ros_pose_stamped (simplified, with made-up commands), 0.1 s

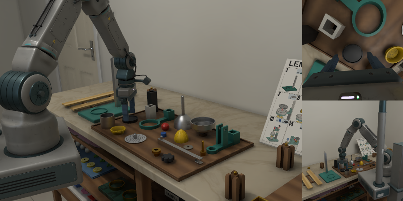R 438 288 38, 0 0 -100, -56 -83 0, 87. Camera 77 -929 486, 34 89 -30, 93 -37 -6
pose: {position: {x: 0.4381, y: 0.2882, z: 0.0380}, orientation: {x: -0.957, y: 0.290, z: 0.001, w: 0.002}}
gripper: {position: 0.0870}

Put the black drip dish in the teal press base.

pose: {position: {x: 0.4386, y: 0.2875, z: 0.0278}, orientation: {x: -0.957, y: 0.290, z: 0.001, w: 0.002}}
